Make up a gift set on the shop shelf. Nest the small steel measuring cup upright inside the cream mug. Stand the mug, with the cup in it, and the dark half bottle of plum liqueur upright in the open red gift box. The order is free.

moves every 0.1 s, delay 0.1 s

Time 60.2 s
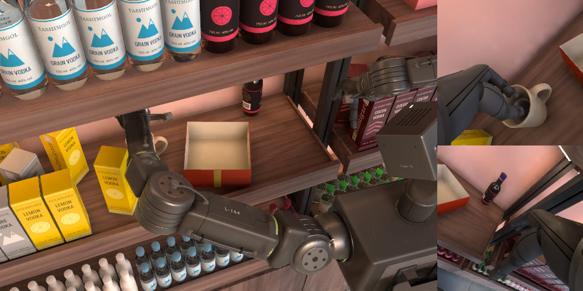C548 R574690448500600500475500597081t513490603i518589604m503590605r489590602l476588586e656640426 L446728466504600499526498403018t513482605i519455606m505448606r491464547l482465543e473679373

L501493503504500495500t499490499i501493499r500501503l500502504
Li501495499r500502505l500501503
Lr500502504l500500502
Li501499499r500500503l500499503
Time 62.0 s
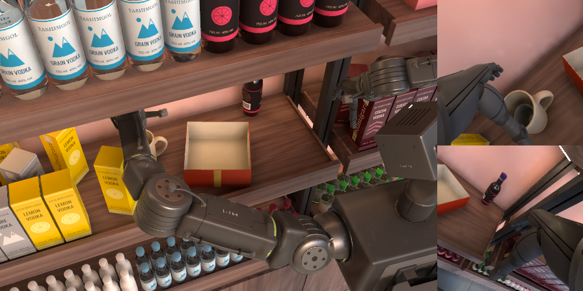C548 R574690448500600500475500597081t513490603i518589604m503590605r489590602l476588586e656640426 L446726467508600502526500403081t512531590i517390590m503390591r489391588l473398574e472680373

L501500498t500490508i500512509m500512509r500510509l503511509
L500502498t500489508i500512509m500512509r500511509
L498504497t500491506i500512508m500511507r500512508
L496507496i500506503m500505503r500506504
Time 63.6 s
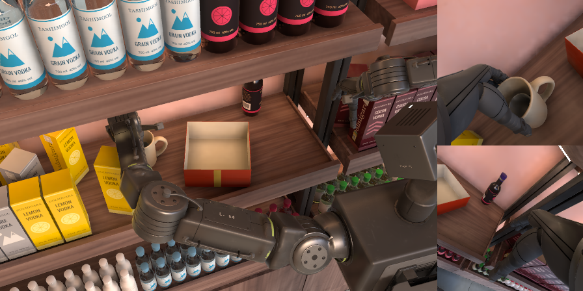C548 R574690448500600500475500597081t513490603i518589604m503590605r489590602l476588586e656640426 L443736466508600502526500403081t513510603i517414605m504418605r490418602l477422590e471685372

Lt500493501m500505500r500506500l500506501
Lt500493502i500501500m500501500r500502500l500504501
Lt500481503i500503502m500504500l500497499
Lt501470502i500510503m500508500
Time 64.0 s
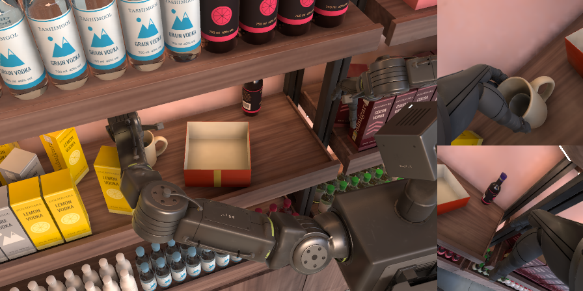C548 R574690448500600500475500597081t513490603i518589604m503590605r489590602l476588586e656640426 L443736465508600502526500403076t513505605i517415605m504418605r490422602l477424591e471685372

Lt501466501i500517503m500511500
L501499499t501469500i500520502m500512500r500501500
L501498499
L501496499m500513499
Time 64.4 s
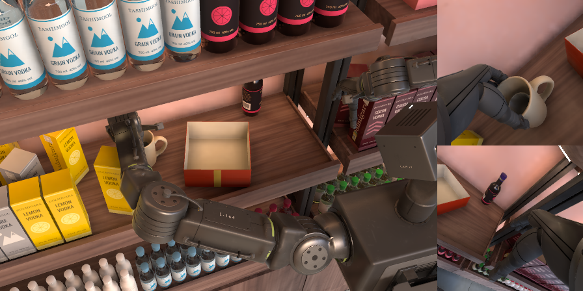C548 R574690448500600500475500597081t513490603i518589604m503590605r489590602l476588586e656640426 L443736465508600502526500403073t513503605i518417605m504418605r490422602l477421590e471685372

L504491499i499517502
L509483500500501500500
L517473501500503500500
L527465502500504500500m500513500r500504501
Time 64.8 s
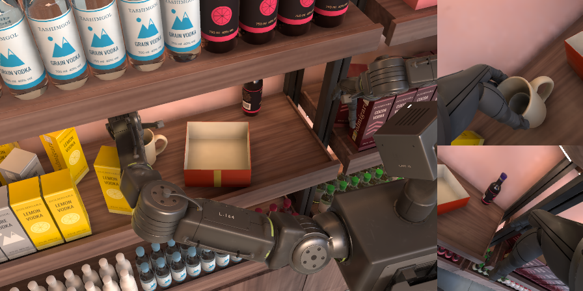C548 R573690449500600500475500597081t513490603i518589604m503590605r489590602l476588586e657640426 L444733466508600502525500403073t513503605i517417605m503418605r490422602l477421590e471684372

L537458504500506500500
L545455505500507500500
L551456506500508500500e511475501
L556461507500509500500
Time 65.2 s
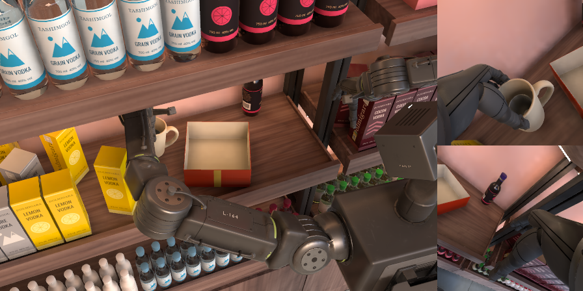C548 R574690448500600500475500597081t513490603i518589604m503590605r489590602l476588586e657640426 L456720468508600502518500402073t513503605i517418606m503418605r489424603l477421590e474678371

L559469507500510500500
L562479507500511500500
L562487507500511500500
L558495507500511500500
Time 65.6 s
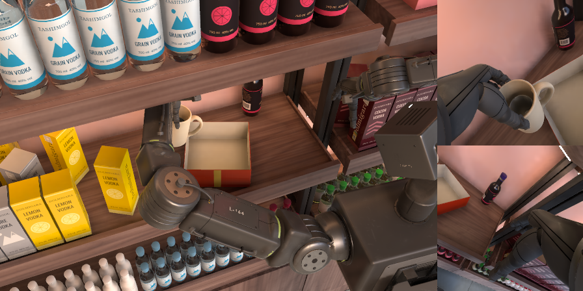C548 R574690448500600500475500597081t513490603i518589604m503590605r489590602l476588586e656640426 L474713470508600500507500400073t513503605i517418606m503418605r489424603l477421590e477671372

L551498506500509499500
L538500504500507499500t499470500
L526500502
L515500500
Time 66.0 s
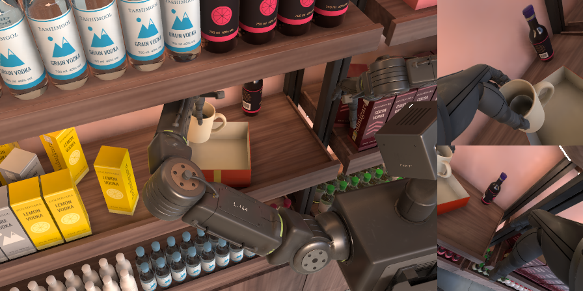C548 R574690449500600500475500597081t513490603i518589604m503590605r489590602l476588586e656640426 L488713472508600500499500400073t513503605i517418606m503418605r489424603l477421590e479668374

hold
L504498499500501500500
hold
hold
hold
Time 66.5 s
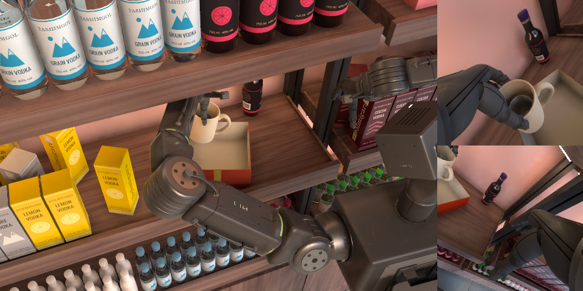C548 R573690448500600500475500597081t513490603i518589604m503590605r489590602l476588586e656640426 L489713473509600499498500400073t512503605i517418606m503418605r489424603l477421590e479668375

L502498499501500499500
L501499499501500497500
L501502498502500494500
L500507498502500491500
L500515499502501490500
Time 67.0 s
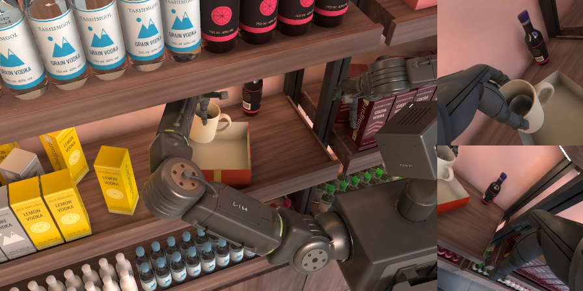C548 R574690448500600500475500597081t513490603i518589604m503590605r489590602l476588586e656640426 L489714473512599501498501400073t512503605i517418606m503418605r489424603l477421590e477671374

L501523499501501491500
L501531499501501494500
L501535499
L502534499
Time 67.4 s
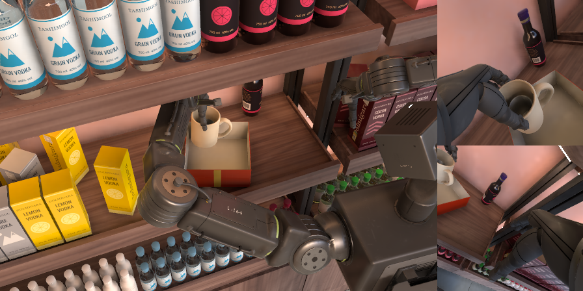C548 R573690448500600500475500597081t513490603i518589604m503590605r489590602l476588586e656640426 L489721473521598502497503400073t512503605i517418606m503418605r489424603l477421590e474676374

L502530498
L502523498
L502516498
L502509499
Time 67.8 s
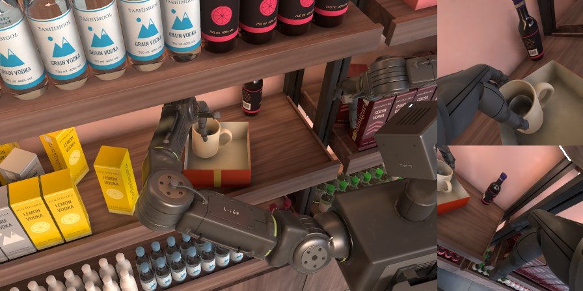C548 R574690448500600500475500597081t513490603i518589604m503590605r489590602l476588586e656640426 L489731473522598502497503400073t512503605i517418606m503418605r489424603l477421590e473679375

L502506499t501478501i500512502m501510500
Lt500493501i500504501m500503500r500501500
Lt500501500i500499500m500499500r500499500
Lt500501500i500499500m500499500r500498500
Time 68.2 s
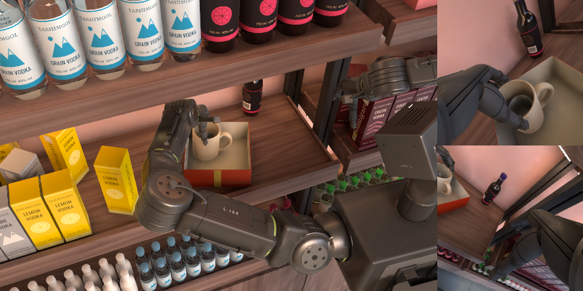C548 R574690448500600500475500597081t513490603i518589604m503590605r489590602l476588586e656640426 L489733473522598503497503400074t512504604i517417606m503418605r489423603l477421590e473680375

Lt500501500i500498500m500498500r500498500l500499500
Lt501501500i500498500m500497500r500497500l500498499
Lt501503499i500495498m500493499r500493500l500494497
Lt501508497i500492497m500491498r500487498l500490495
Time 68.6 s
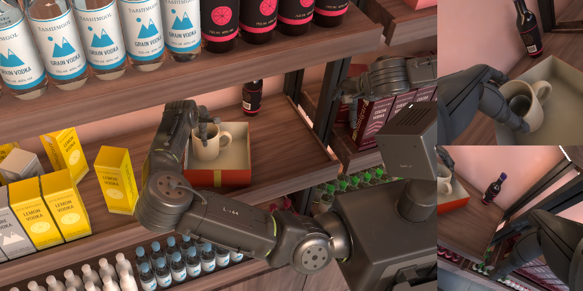C548 R574690448500600500475500597081t513490603i518589604m503590605r489590602l476588586e656640426 L489734473522598502497503400081t512508604i517414605m503415605r489420603l477420590e473680375

Lt501509496r500487497l500488493
Lt501505498l500492495
hold
Ll499498499
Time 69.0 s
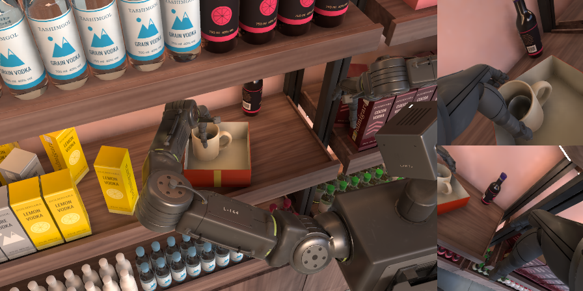C548 R574690448500600500475500597081t513490603i518589604m503590605r489590602l476588586e656640426 L489734473522598502497503400081t513515601i517407602m503407603r489407600l478412585e473680375

hold
hold
Ll499497498
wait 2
R500501502500501501500 L501496499
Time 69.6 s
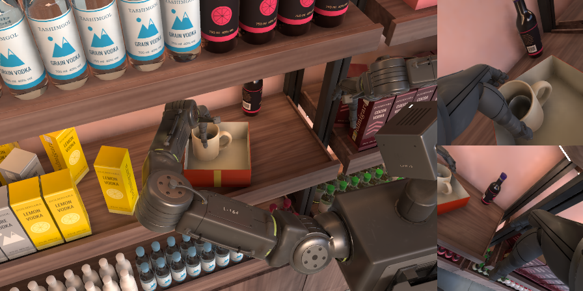C548 R574690448500600500475500597081t513490603i518589604m503590605r489590602l476588586e656640426 L489734473522598502497503400081t513515601i517406602m503407603r489406600l476408583e473680375

R498503505501503503500 L501491499
R494507512502506506500 L498484498
R490511518503510508500 L494479496e502495495
R485516525503513511500 L482477492
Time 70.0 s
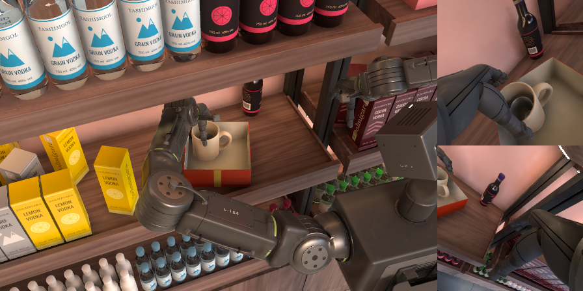C548 R572692452496600501480498598081t513490603i518589604m503590605r489590602l476588586e655640427 L488730472522598502497503400081t513515601i517406602m503407603r489406600l476408583e473679374

R482519530504516514500 L470479487
R480521534504517515500 L455485481
R478522535505518516500e475507518 L444491477
R478522536505518516500e475513528 L442496476
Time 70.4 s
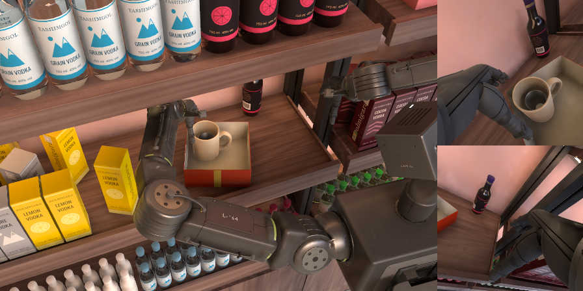C548 R565698462482598507498493600081t513490603i518589604m503590605r489590602l476588586e648641429 L476725468522597503497503400081t513515601i517406602m503407603r489406600l476408583e471683369

R478522536505518516500e473516529 L445499478
R479523537505518517500 L458500482
R479523536505519517500 L471500487
R479523535505519517500 L484499492
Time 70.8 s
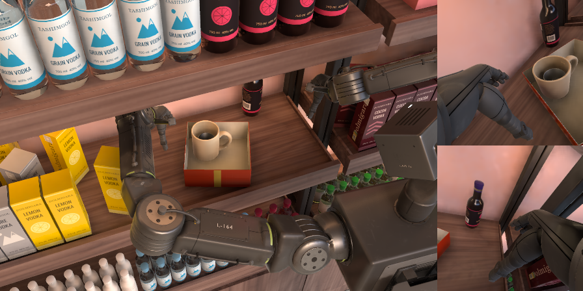C548 R557705474468593516519490598081t513490603i518589604m503590605r489590602l476588586e640645437 L461725462522597502497503400081t513515601i517406602m503407603r489406600l476408583e470688366

R478522535505519516500
R478522535505518516500
R478522536506518516500
R478523536506518516500e466531524
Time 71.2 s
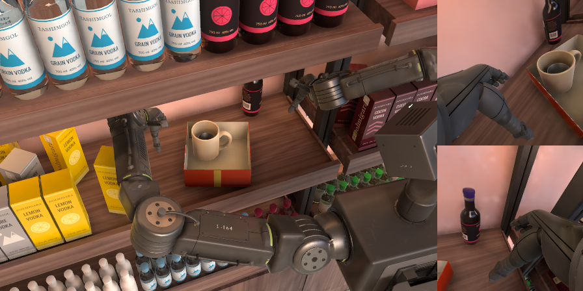C548 R549712486457586528540490591081t513490603i518589604m503590605r489590602l476588586e629650442 L459725461522597502497503400081t513515601i517406602m503407603r489406600l476408583e469688366

R477523536506519517500e469540531
R477523536505519517500e472548535
R478523535505519517500e472551533
R480521532505517515500e474551528
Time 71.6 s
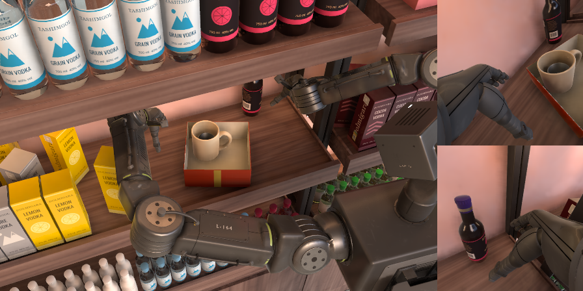C548 R541719498450576542558494581081t513490603i518589604m503590605r489590602l476588586e620663451 L459725461522598502497503400081t513515601i517406602m503407603r489406600l476408583e469688366

R483519527504515513500e477547522
R487514520503511510500e482538515
R492510514502508507500e487528510
R496505508502505505500e492518506
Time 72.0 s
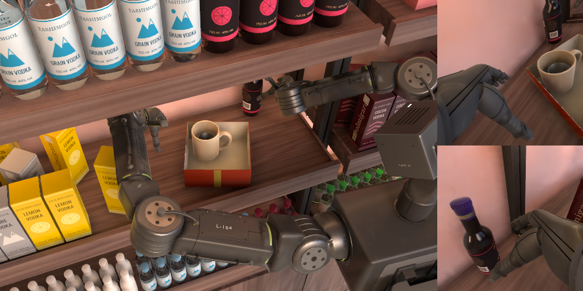C548 R535724505448569551569499572081t513490603i518589604m503590605r489590602l476588586e614675457 L459725461522598502497503400081t513515601i517406602m503407603r489406600l476408583e469688366

hold
hold
hold
R502499499500500500500
